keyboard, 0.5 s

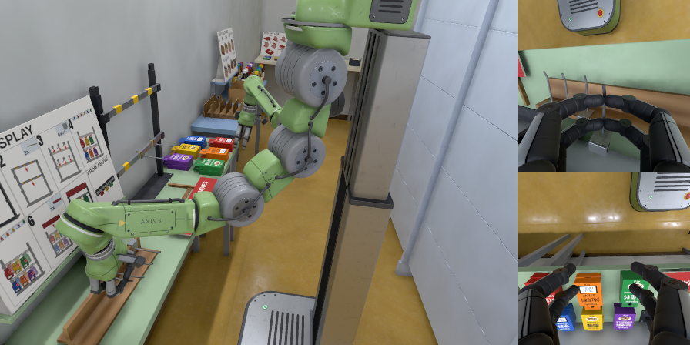R -44 577 1381, -17 99 2, -13 0 -99, 79, tips 18 -48 147, 18 47 147, -18 47 147, -18 -47 147. L -305 628 600, 0 94 34, -18 34 -92, 0, tips 18 8 130, 18 -7 130, -18 -7 131, -18 8 131. Base. Camera 698, 3 47 88, 100 -6 0

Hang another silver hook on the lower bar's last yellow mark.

L> d3 r15 w9 thumb 0 -2 -2 index 0 2 -2 middle 0 4 -3 ring 0 -4 -3
